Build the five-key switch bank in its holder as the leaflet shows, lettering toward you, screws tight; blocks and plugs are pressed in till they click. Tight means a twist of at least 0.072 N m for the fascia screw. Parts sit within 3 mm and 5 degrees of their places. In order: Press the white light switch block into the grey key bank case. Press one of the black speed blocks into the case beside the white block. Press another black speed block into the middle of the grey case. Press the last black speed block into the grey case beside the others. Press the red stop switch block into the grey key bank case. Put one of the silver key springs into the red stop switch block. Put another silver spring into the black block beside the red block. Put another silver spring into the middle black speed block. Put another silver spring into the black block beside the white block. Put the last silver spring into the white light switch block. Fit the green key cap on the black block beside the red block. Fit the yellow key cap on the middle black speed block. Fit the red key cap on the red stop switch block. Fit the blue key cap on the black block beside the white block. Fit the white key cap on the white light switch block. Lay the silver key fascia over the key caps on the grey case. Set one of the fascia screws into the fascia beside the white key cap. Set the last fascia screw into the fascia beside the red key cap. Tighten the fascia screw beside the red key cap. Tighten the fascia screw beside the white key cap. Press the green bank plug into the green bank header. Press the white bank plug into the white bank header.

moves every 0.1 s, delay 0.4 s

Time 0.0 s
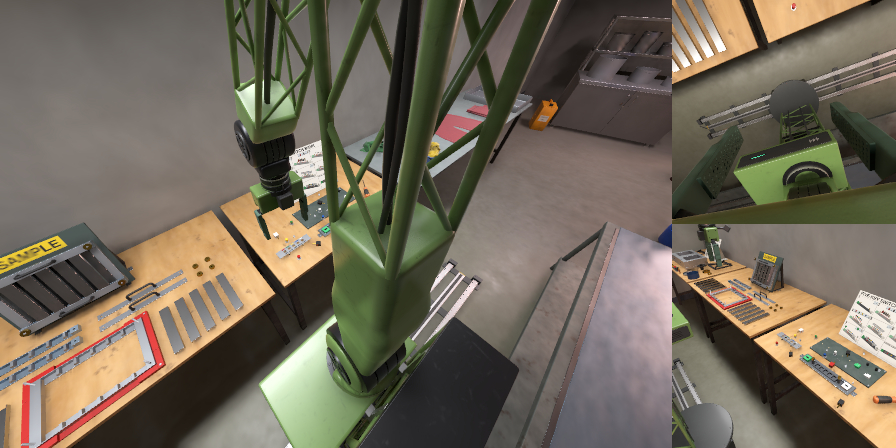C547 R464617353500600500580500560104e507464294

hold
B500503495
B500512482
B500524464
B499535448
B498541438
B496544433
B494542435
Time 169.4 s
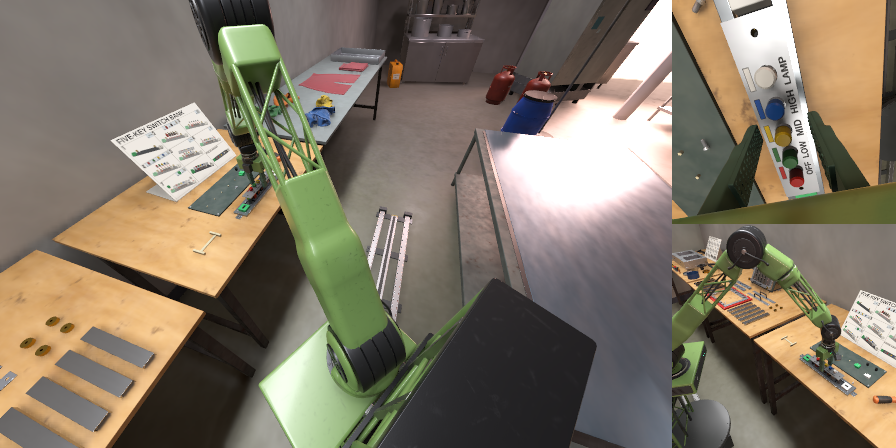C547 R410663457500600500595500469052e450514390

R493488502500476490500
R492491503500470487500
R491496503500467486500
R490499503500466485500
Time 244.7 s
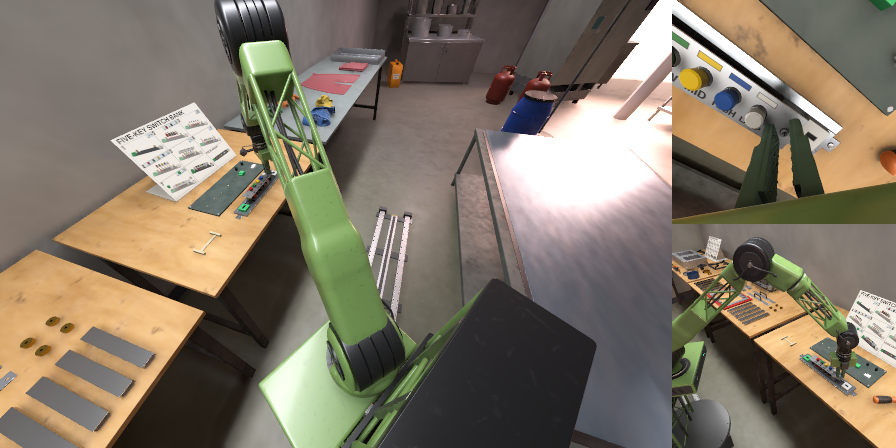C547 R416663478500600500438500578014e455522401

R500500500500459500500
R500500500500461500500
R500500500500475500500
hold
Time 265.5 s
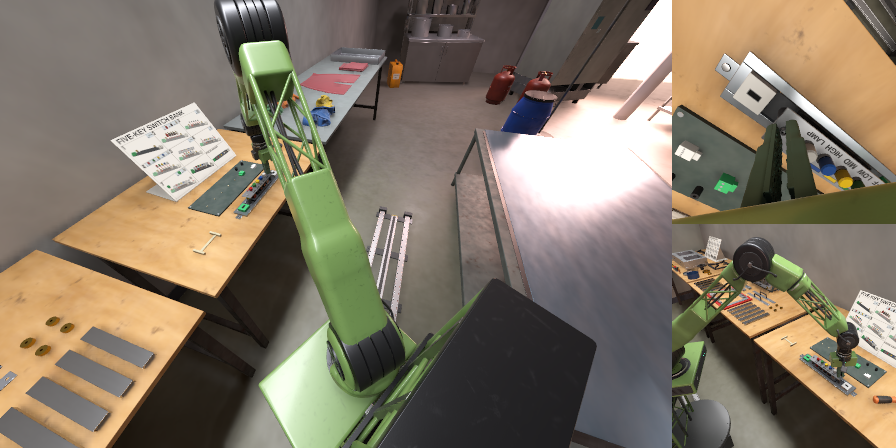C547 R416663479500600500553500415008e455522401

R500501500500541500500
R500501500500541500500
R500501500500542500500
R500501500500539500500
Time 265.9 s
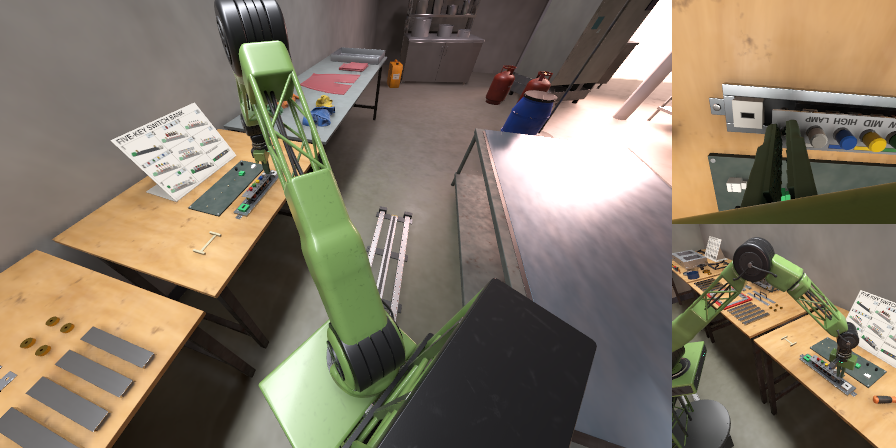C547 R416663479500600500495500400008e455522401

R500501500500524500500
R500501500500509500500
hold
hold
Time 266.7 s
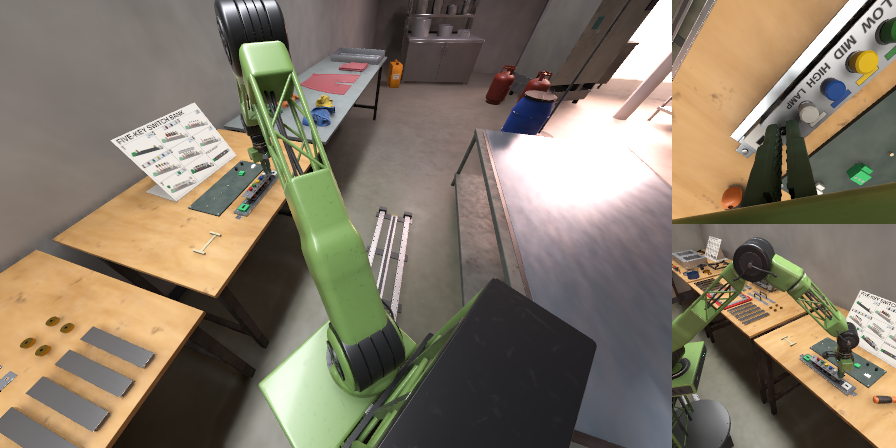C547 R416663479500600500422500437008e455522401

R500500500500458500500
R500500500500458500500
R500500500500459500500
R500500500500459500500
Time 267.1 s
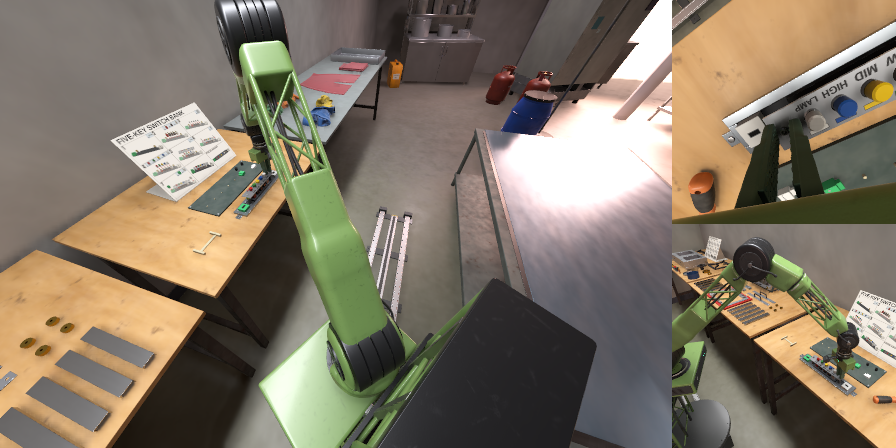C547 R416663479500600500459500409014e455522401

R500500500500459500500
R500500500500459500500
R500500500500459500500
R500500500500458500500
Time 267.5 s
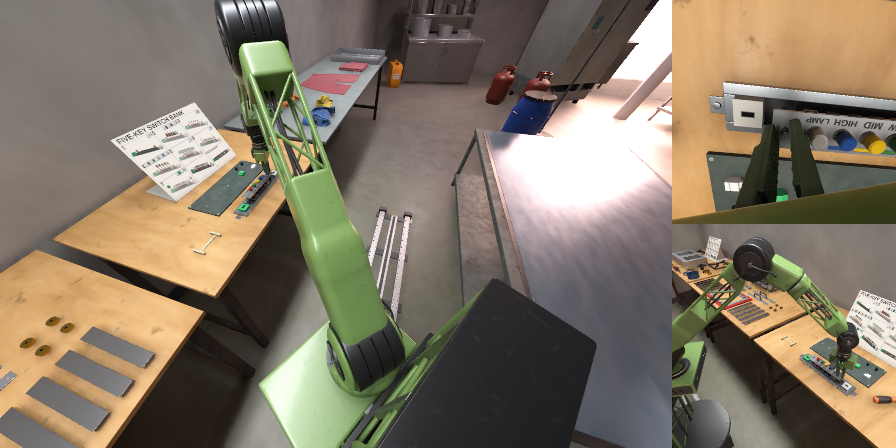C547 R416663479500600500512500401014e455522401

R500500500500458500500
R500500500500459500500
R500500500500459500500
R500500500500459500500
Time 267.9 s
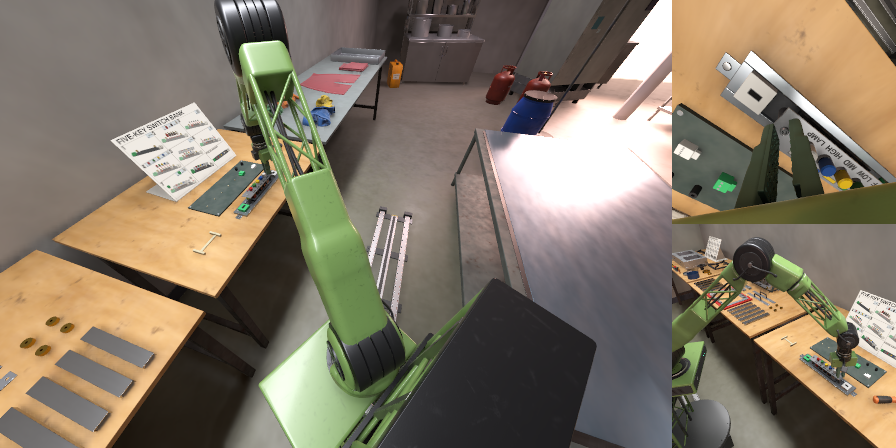C547 R416663479500600500567500426014e455522401

R500500500500459500500
R500500500500459500500
R500500500500459500500
R500500500500459500500
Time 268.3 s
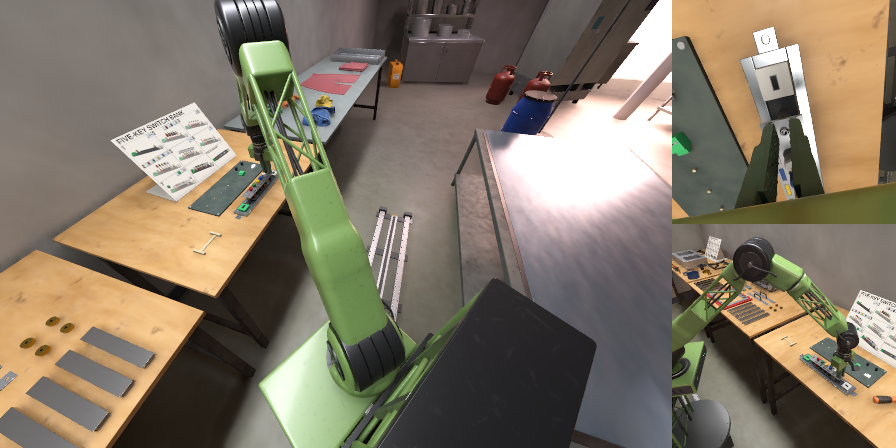C547 R416663479500600500598500478014e455522401

R500500500500459500500
R500500500500458500500
R500500500500458500500
R500500500501459500500
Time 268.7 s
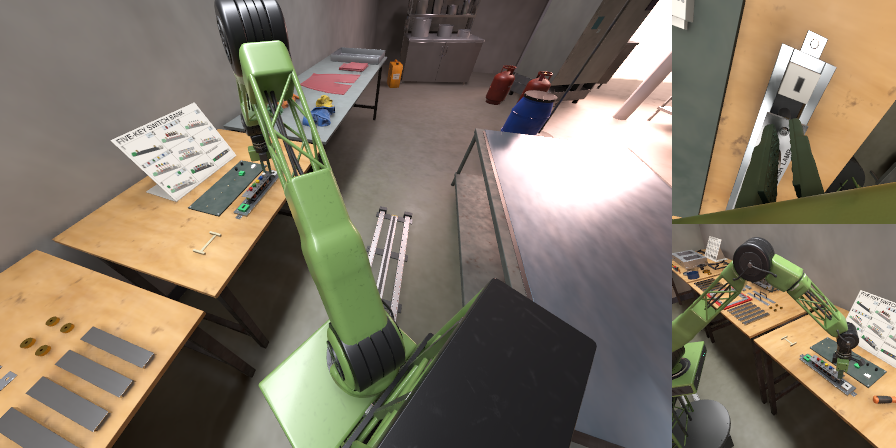C547 R416663479500600500592500538014e455522401

R500500500501459500500
R500500500500459500500
R500501501500459500500
R500500501500462500500
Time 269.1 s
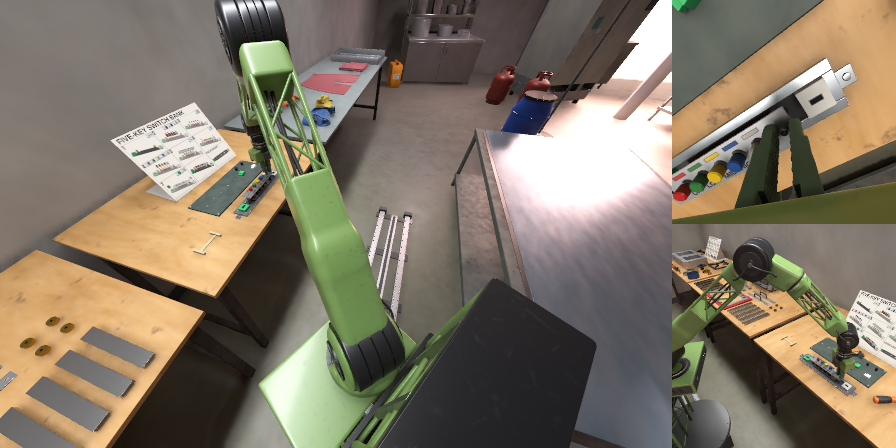C547 R416663479500600500553500585014e455522401

R500500500500476499500
R500500500500491500500
hold
R501500500500500500500
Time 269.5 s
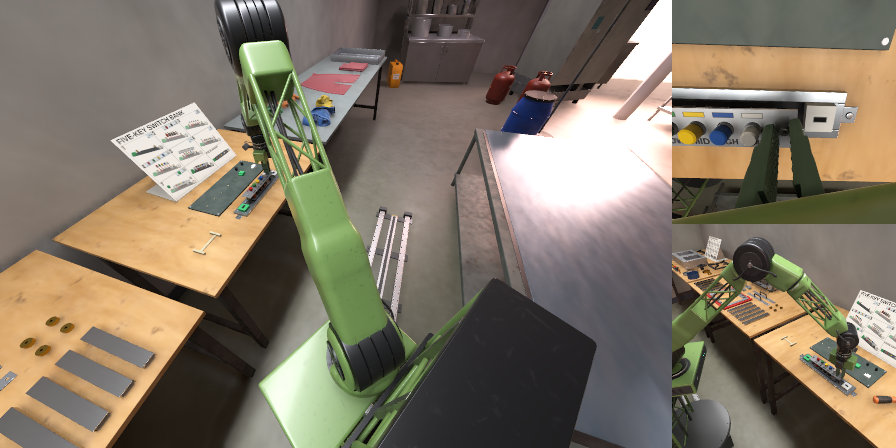C547 R416663479499600500488500599014e455522401

R500500500500500500486
hold
R500500500
hold
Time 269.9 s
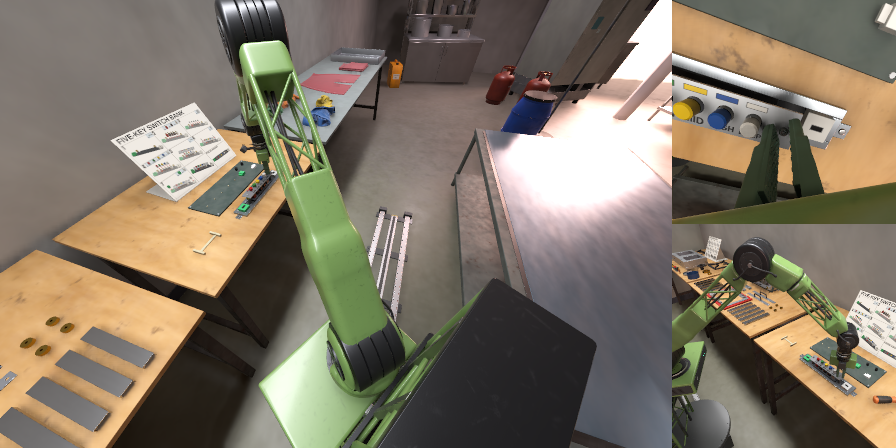C547 R416663479499600500474500596014e455522401

hold
hold
R500500500500503500500
R500500500500517500500
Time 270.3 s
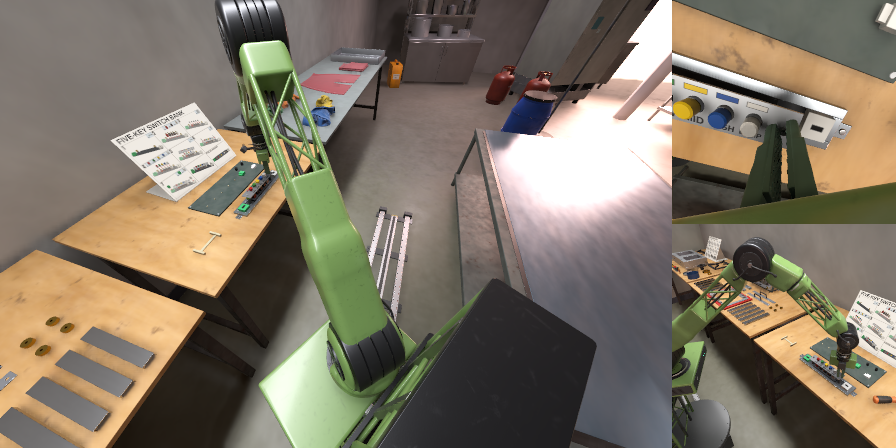C547 R416663479499600500474500596008e455522401

R500500500500531500500
R500500500500538499500
R500500500500540499500
R500500500500540500500
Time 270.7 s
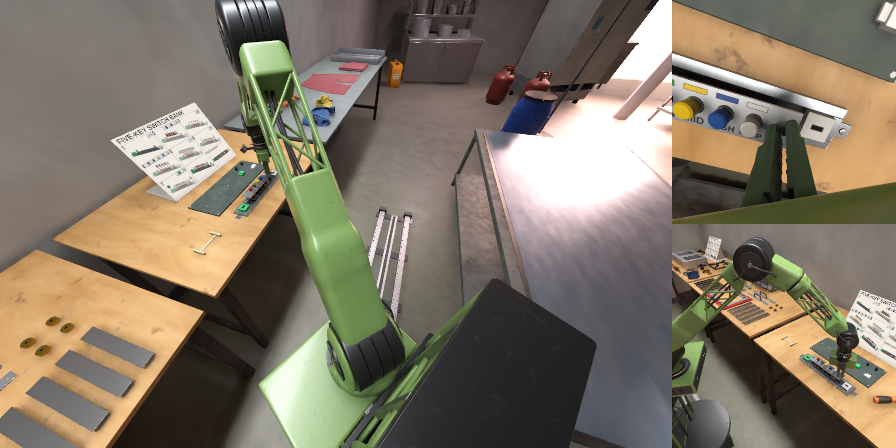C547 R416663479499600500475500597007e455522401

R500500500500540501500
R500500500500540500500
R500500500500540500500
R500500500500540500500
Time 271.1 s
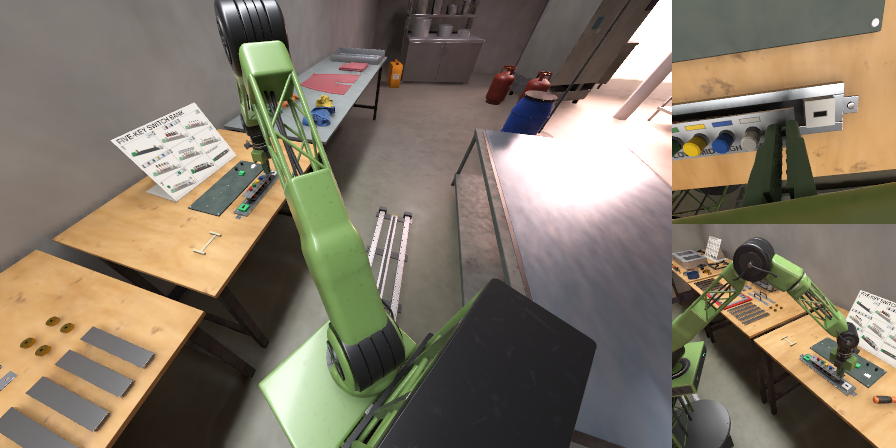C547 R416663479500600500526500596007e455522401

R500500500500540500500
R500500500500540500500
R500500500500540500500
R500500500500540500500
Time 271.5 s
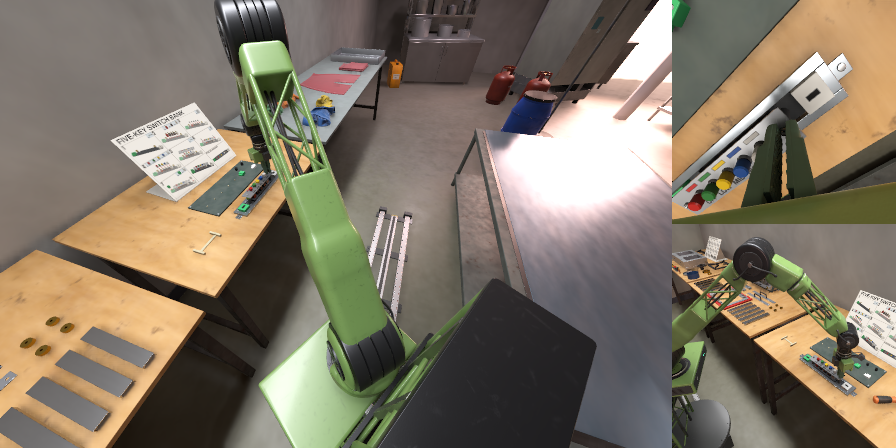C547 R416663479500600500576500565007e455522401

R500500500500539500500
R500500500500539501500
R500500500500540501500
R500500500500540500500
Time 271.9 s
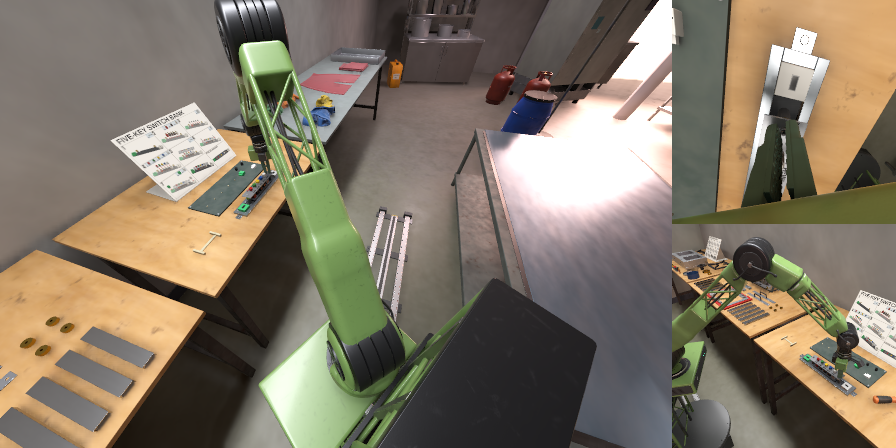C547 R416663479500600500599500511007e455522401

R500500500500540500500
R500500500500540500500
R500500500500540500500
R500500500500540500500
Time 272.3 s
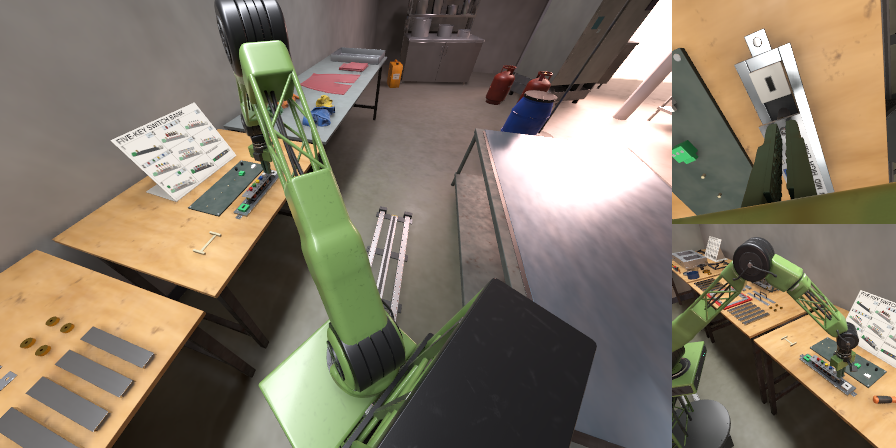C547 R416663479500600500585500448007e455522401

R500500500500540500500
R500500500500540500500
R500500500500541500500
R500500500500541500500
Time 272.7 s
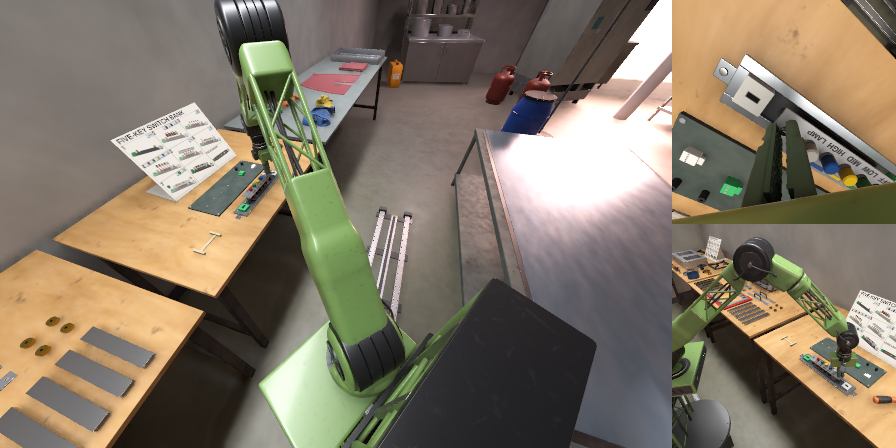C547 R416663479500600500548500412007e455522401

R500500500500537500500
R500500500500523500500
R500500500500509500500
hold
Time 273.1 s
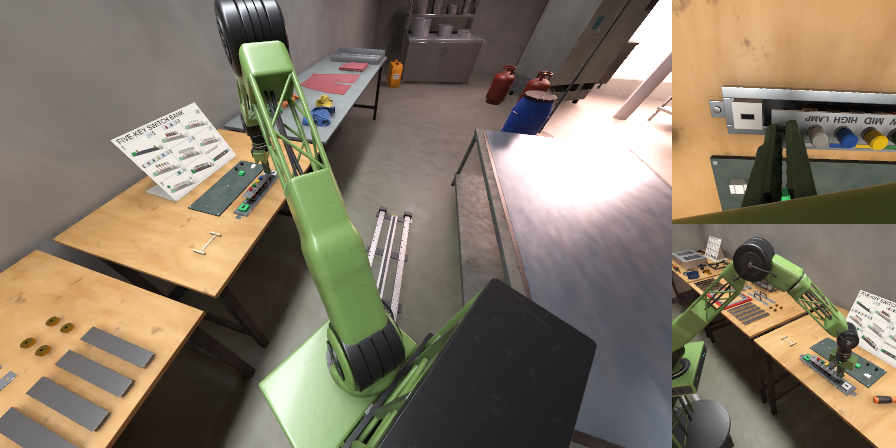C547 R416663479500600500491500400007e455522401

hold
R500500500500500500510
R500500500500500500506
hold
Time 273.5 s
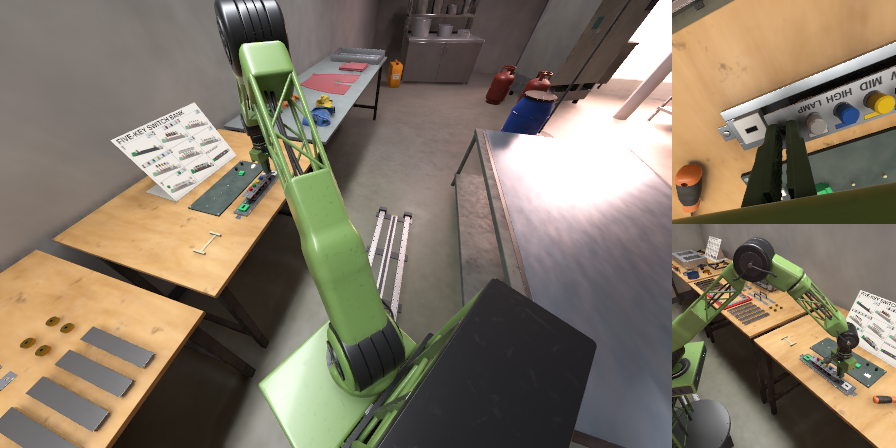C547 R416663479500600500457500410007e455522401

hold
R500499500
R500496500
R499491500500499500500
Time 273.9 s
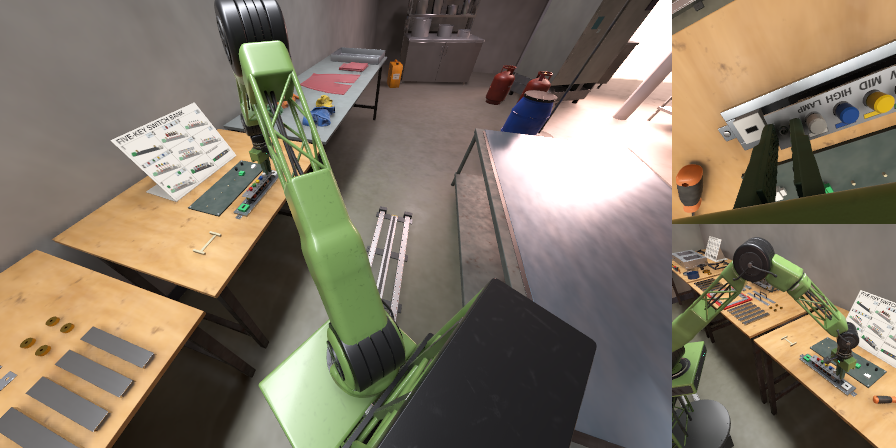C547 R416663479500600500456500410013e455522401

R495487501498494501500
R491487502495489502500
R484493504490481502500
R478499505487474504500
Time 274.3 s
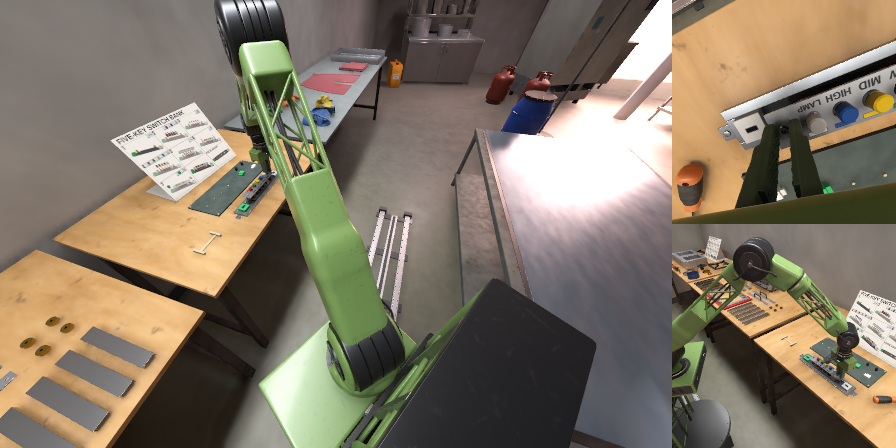C547 R416662479500600500457500410013e455522401

R475504505486470507500
R476505505486468509500
R475505505486468511500
R475506505486469514500
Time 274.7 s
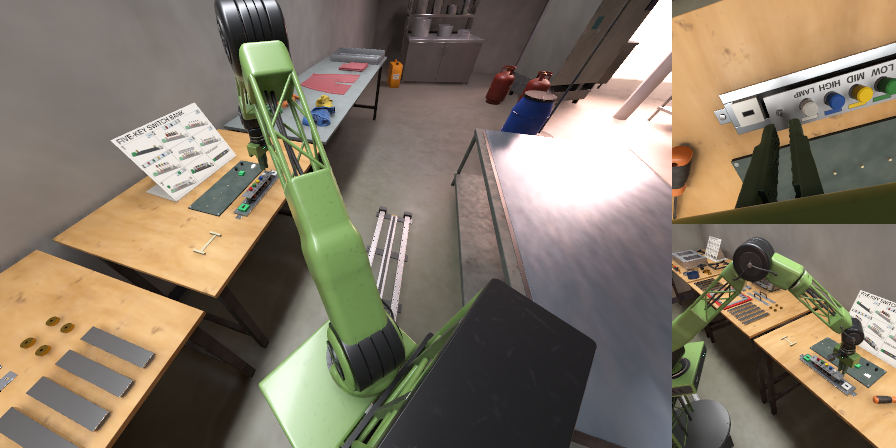C547 R412657480499600492472492404013e454524403

R476505505486470516500
R476505505487470517500
R476505504488470519500
R478504504489471521500
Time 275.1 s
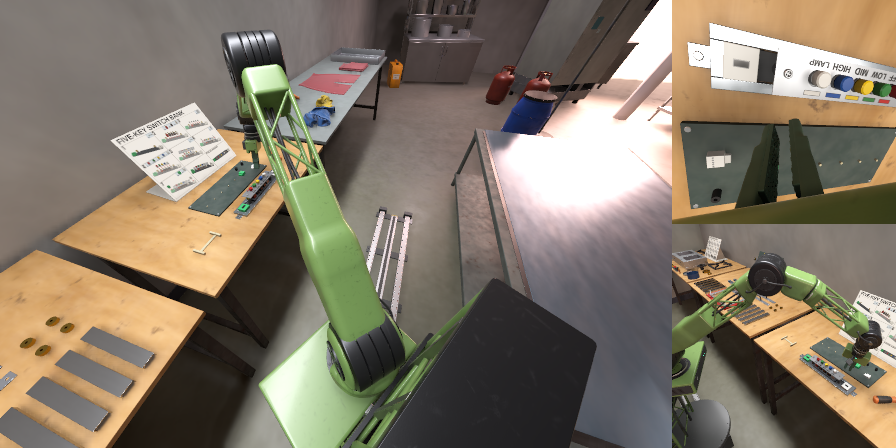C547 R402659482496596471519472406013e449538412

R479505505489472522500
R479505505490473522500
R480504504490475522500
R482503503491478521500
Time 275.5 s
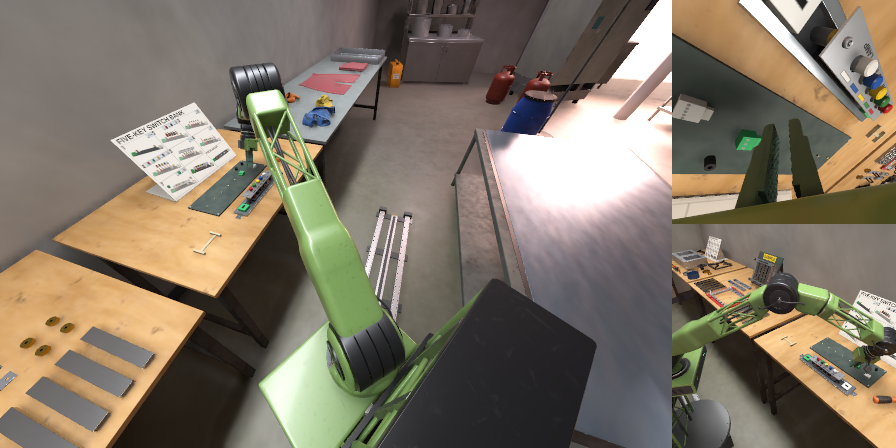C547 R392660484491586450564467431013e444556422

R487503502493484516500
R491502501495490510500
R496501500497495505500
hold
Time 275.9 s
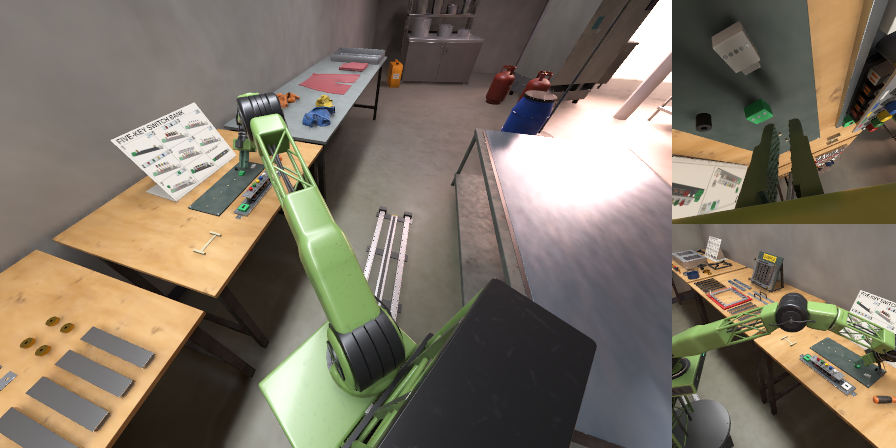C547 R383661486488574434593485467013e440576430

hold
hold
R500500501500500500521
hold
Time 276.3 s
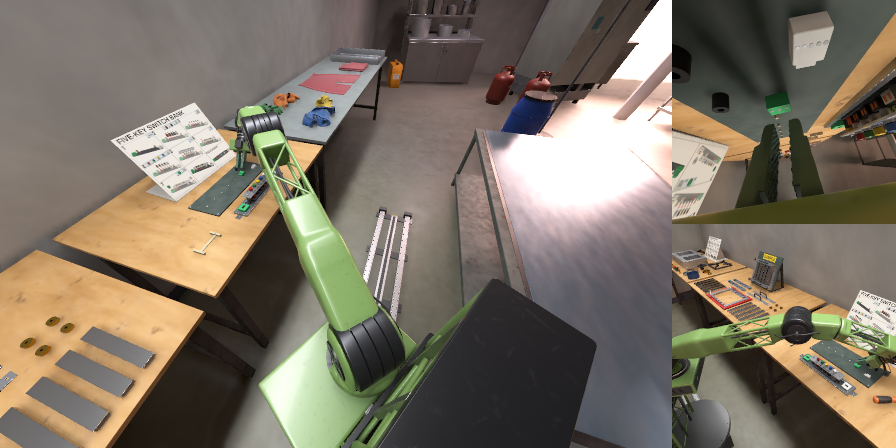C547 R379663486488567427599500484013e437589433

R500500500
hold
R500501500
R500504500500501500500
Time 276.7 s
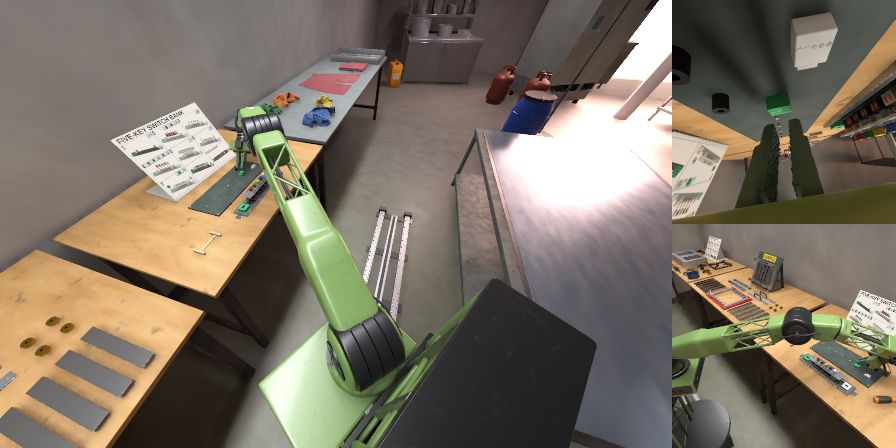C547 R379662486488567427599500484015e437590433

R500507500500502500500
R500511500500502500500
R500514500500502500500
R500512500
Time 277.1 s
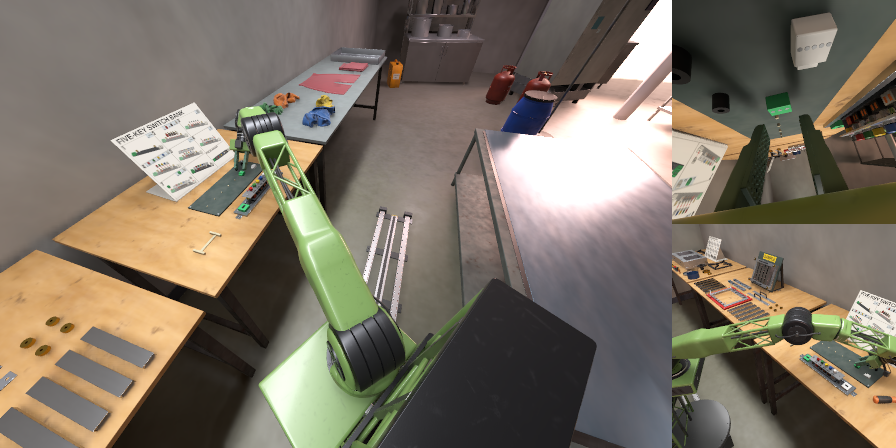C547 R379662486488567427599500484034e437590434

R500507500
hold
hold
hold
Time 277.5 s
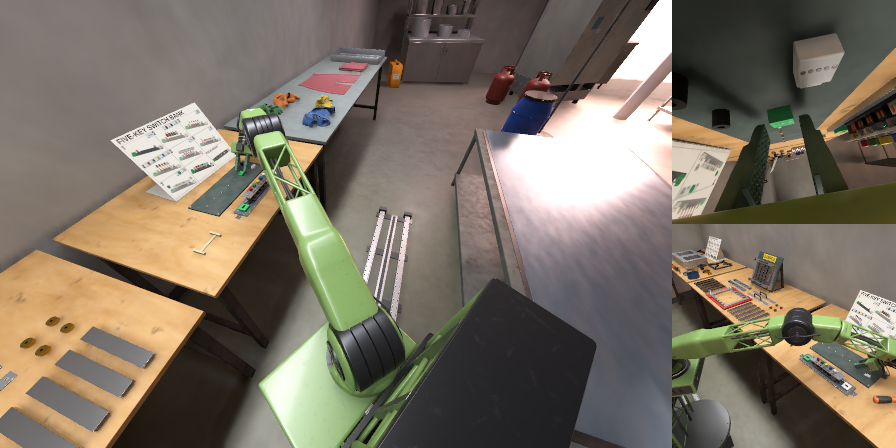C547 R379667486486567427598500481034e438591434

R500500501500500500480
hold
hold
hold
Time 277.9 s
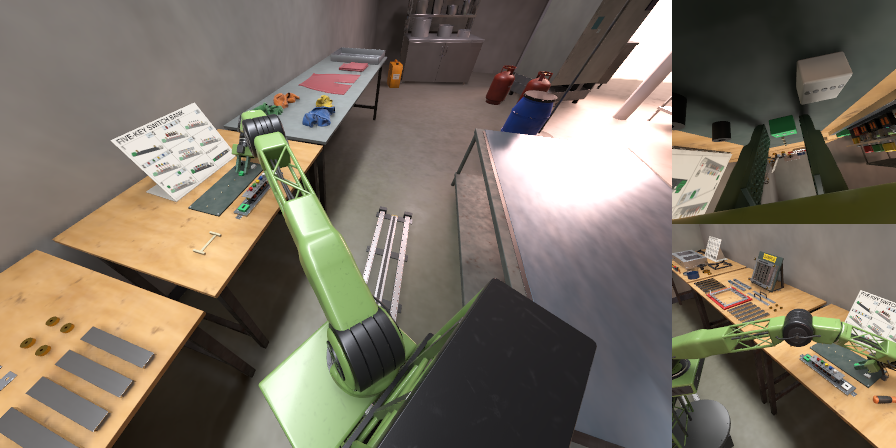C547 R379669486486567427598500481034e438591434

hold
hold
hold
hold
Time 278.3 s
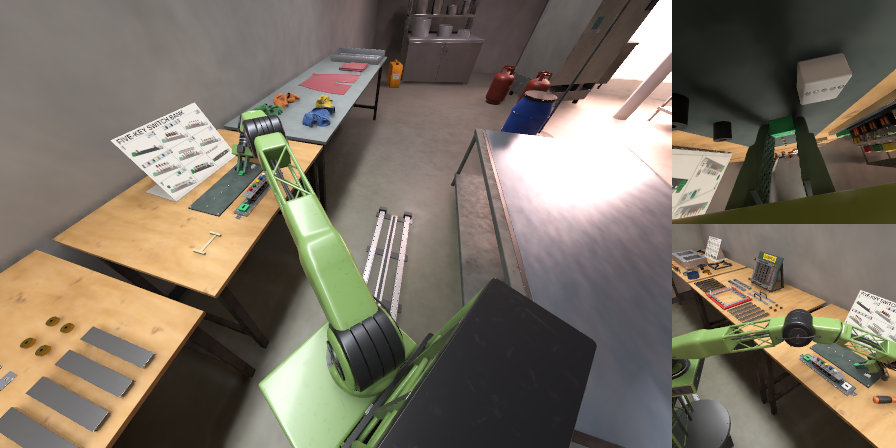C547 R379669487486567427598500481023e438592434

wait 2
R500499499
R500497497500501498500
R500493494501503494500
R499490487502507485500
R499487479503511477500
R500488471504514470500
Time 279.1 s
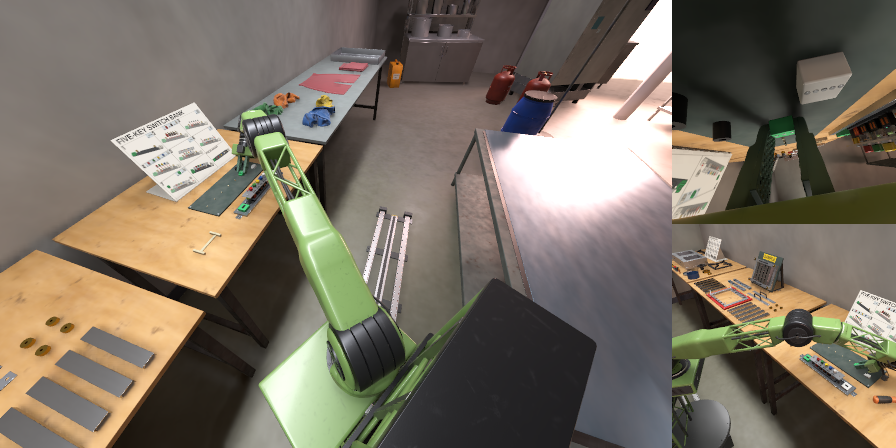C547 R379668486486567427598500481023e438591434

R502489468505516467500
R504491466507516466500
R507493464509517466500
R510493463512517466500
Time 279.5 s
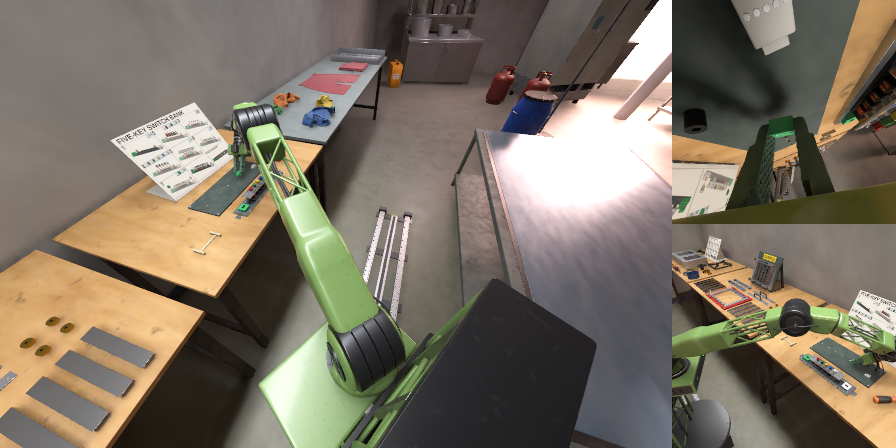C547 R378664479495571430592476468023e435582430

R512493464514517467500
R513492463516516468500
R516492463518516469500
R518492463521516471500
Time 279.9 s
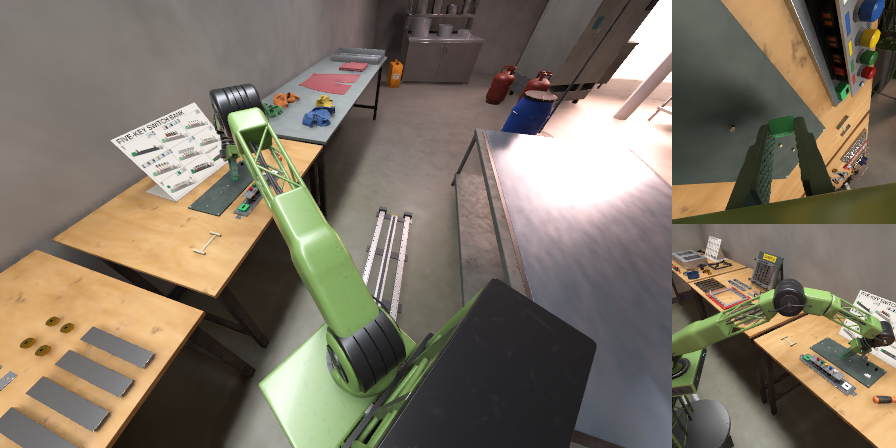C547 R381661464515576437559442444023e429565418

R520493463524516473500
R521494462526515475500
R522498463527514477500
R521508467526512481500
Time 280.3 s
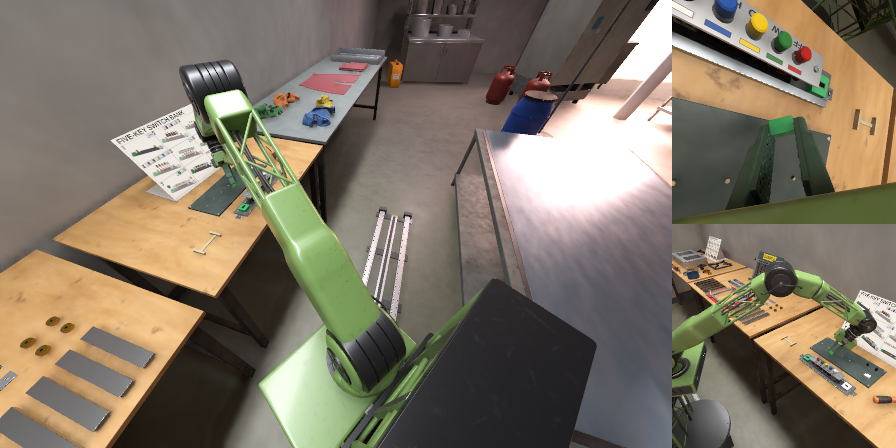C547 R387658449537578450514442420023e424549405

R519516472522510485500
R513517481515507490500
R507514490509504494500
R503508496
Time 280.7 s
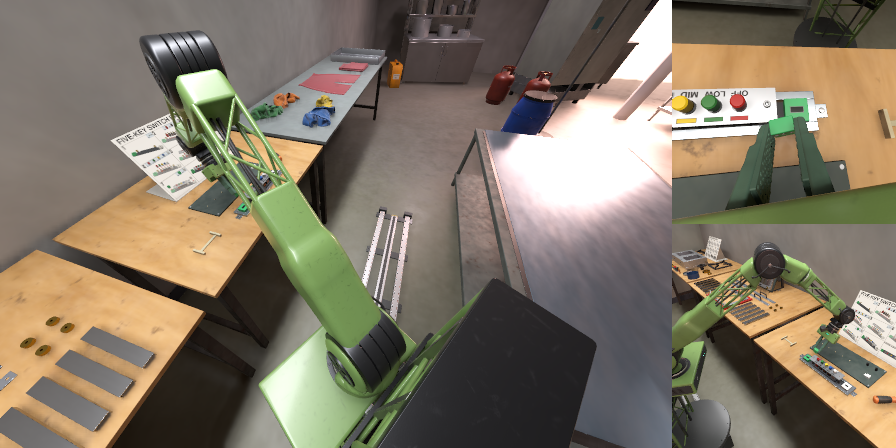C547 R396657433556577470479478405023e421534389

hold
hold
hold
hold
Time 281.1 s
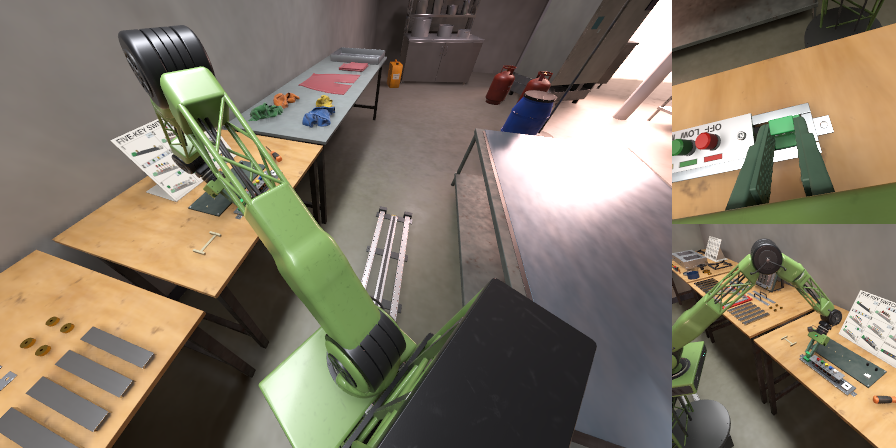C547 R401663426564574479469500405023e417531383

R499500501500500499500
R499501501
R500502500500500499500
R500503500
R500504500
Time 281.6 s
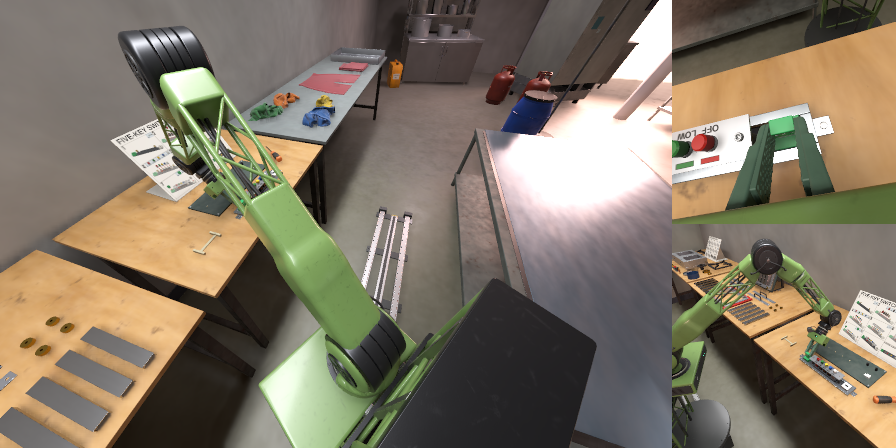C547 R401663426564574479469500405023e416531383

R500506500
R501507500
R501508500
R502509499
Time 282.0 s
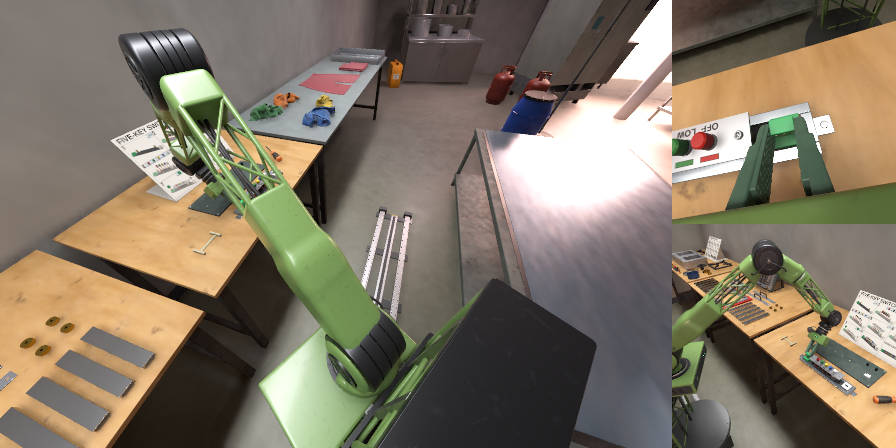C547 R401664426565574479469501405023e416533383

R502510499
hold
hold
R501504500
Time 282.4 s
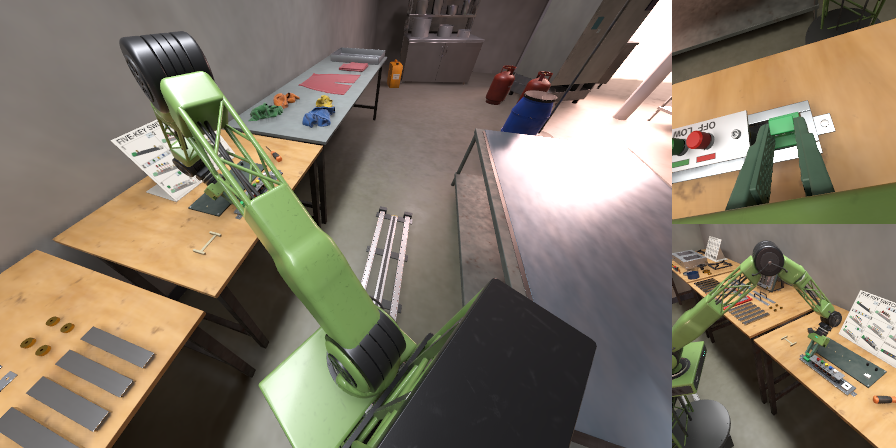C547 R401665426565573479469501405023e415534384

R500502500
R500501500
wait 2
R500501500500499500510
R500501500500499500507
R500501500500500500500
hold
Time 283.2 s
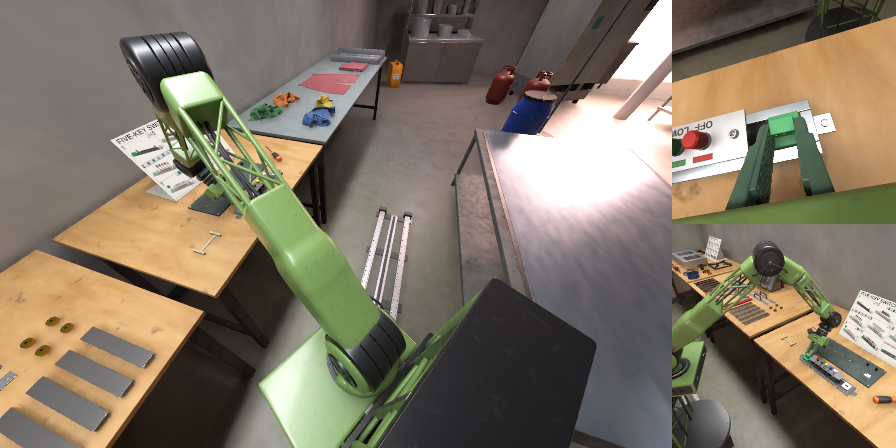C547 R401666426565574479469501405023e415534384

R500499500
R500495500
R500489500
R500480501499500500500
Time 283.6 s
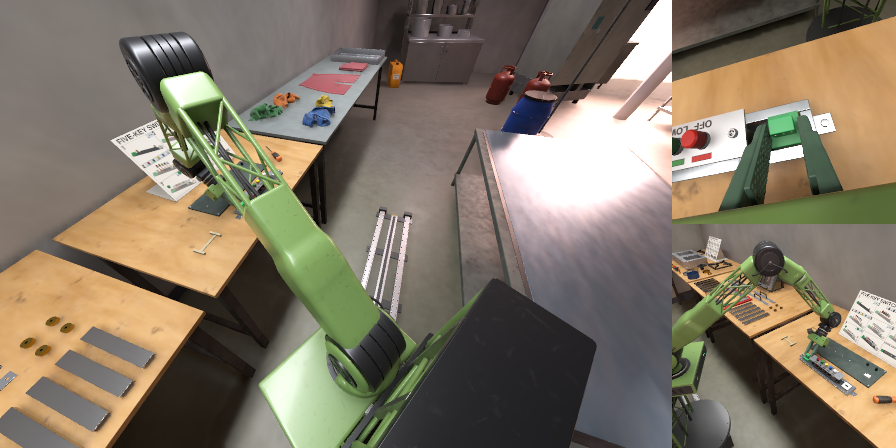C547 R401666426565573480469501405030e415534384

R499474505497499502500
R498475515493497506500
R497482526487495510500
R495493538480492514500
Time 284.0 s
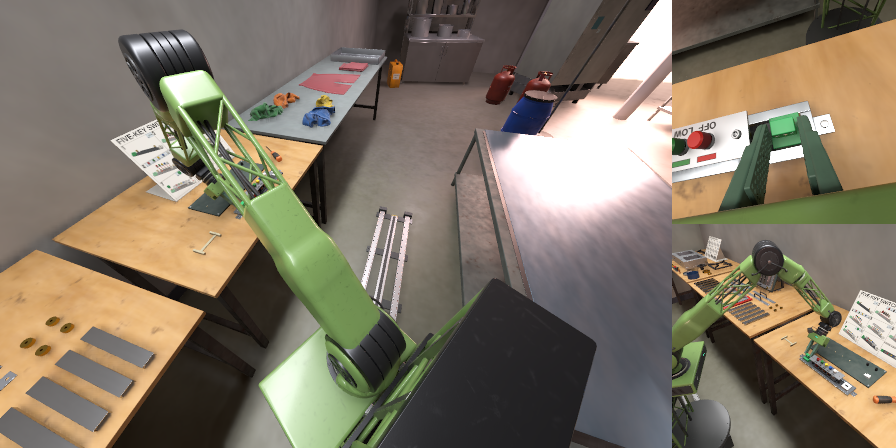C547 R401664426565574480469501405030e416532383

R493500545476489519500
R493504549476487523500
R493505549477485525500
R493507549479484527500
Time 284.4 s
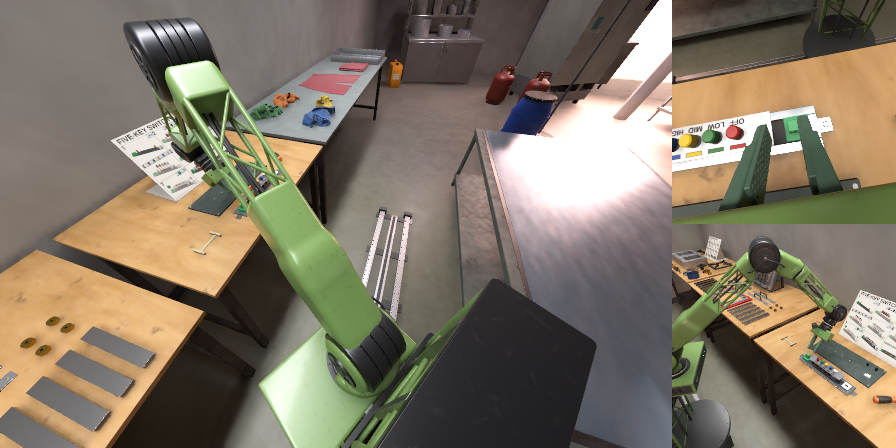C547 R400654434558577472476484404030e423531388

R492508548481484529500
R493506547484483531500
R493507547487482532500
R493507546490482532500
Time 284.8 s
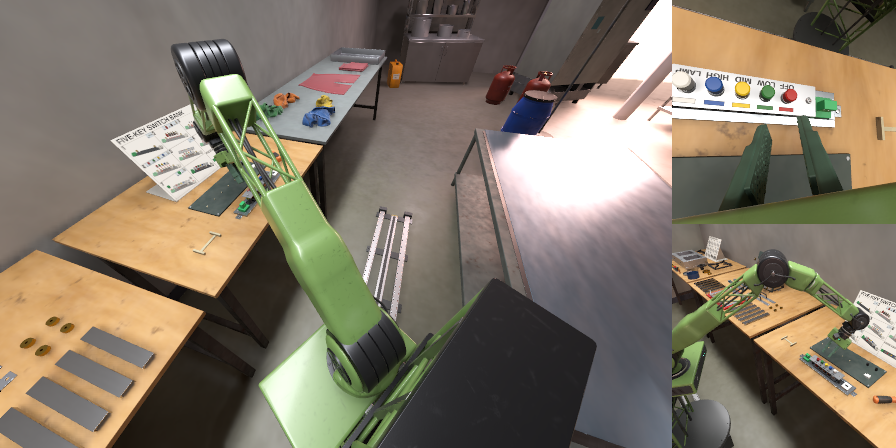C547 R397654452541580457502452412030e428540401

R493507545492482532500
R493506543494482533500
R493506542496482533500
R493509540498482532500
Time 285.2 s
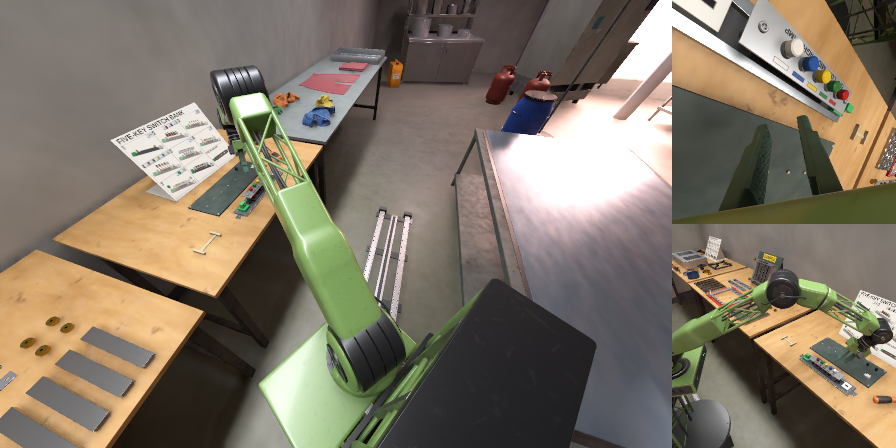C547 R394657472518581444546443432030e436556417

R493511536499484529500
R495511526499489522500
R497509516500493514500
hold
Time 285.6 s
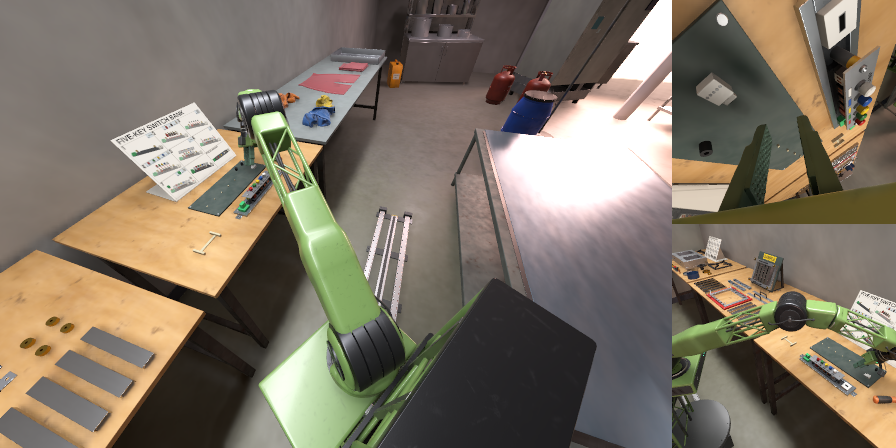C547 R391659491496579439583469454030e442574430

R499502502
R500500500
hold
hold
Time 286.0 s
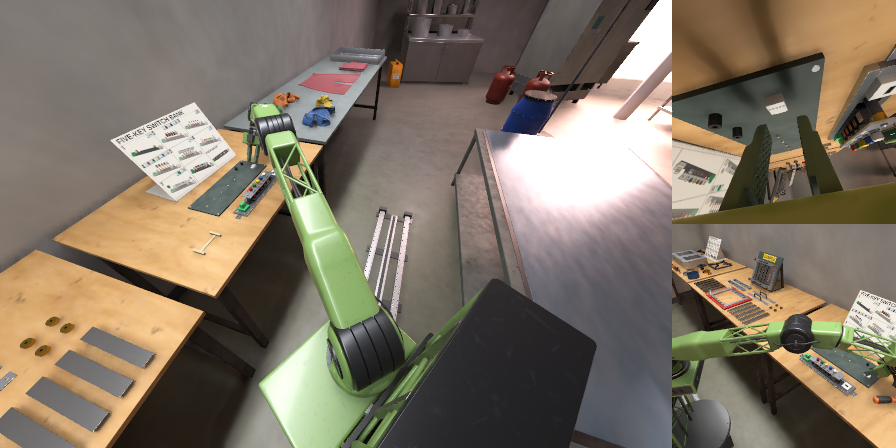C547 R389663503482575436596499471030e446593439

hold
R500503500
R500507500
R500511500499500501500
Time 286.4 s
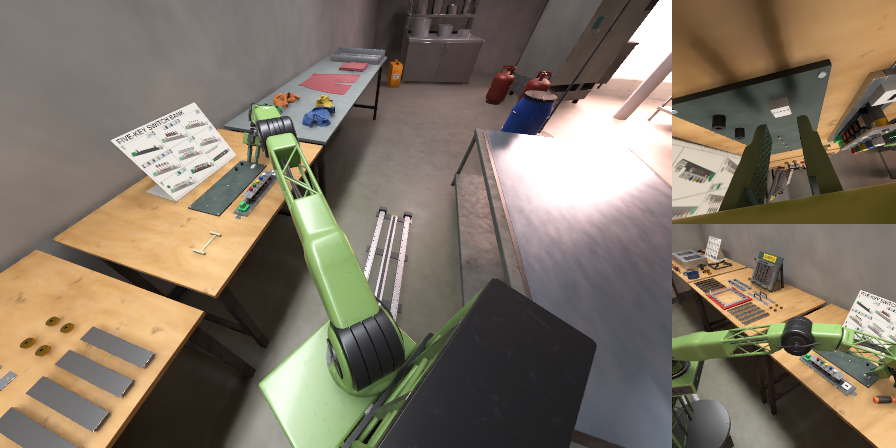C547 R389664503481575436596500471030e446594439

R500513500
R501511500500499500500
R500506500
R500502500500500500500
hold
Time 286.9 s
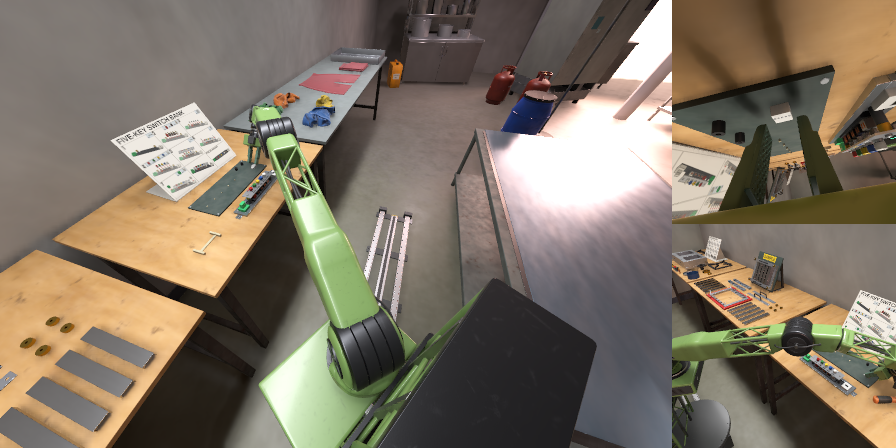C547 R389666503481574436596500471030e446596440

hold
hold
R500501500500500500480
hold
